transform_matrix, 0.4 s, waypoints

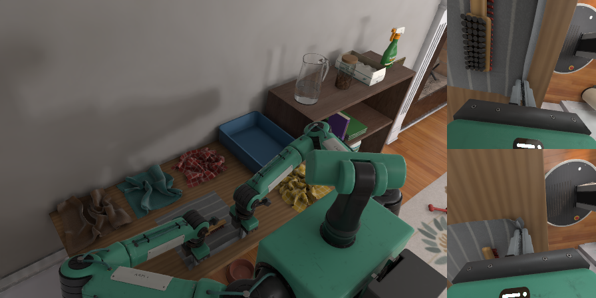R 414 -63 13, 1 1 -100, -100 4 -1, 5. L 427 139 13, 0 -1 -100, -100 5 0, 5. Base. Camera -157 535 1158, 57 -49 -66, -62 -78 4
right matrix: -0.044 -0.999 0.008 0.414 -0.999 0.044 0.008 -0.063 -0.008 -0.008 -1.000 0.013; gripper: 0.005
left matrix: -0.052 -0.999 -0.003 0.427 -0.999 0.052 -0.007 0.139 0.007 0.003 -1.000 0.013; gripper: 0.005
base: 0.000 0.000 0.000

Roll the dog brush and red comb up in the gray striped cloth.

right matrix: -0.044 -0.999 0.005 0.414 -0.999 0.044 0.007 -0.063 -0.008 -0.004 -1.000 0.011; gripper: 0.000
left matrix: -0.052 -0.999 -0.003 0.427 -0.999 0.052 -0.006 0.140 0.006 0.003 -1.000 0.010; gripper: 0.000
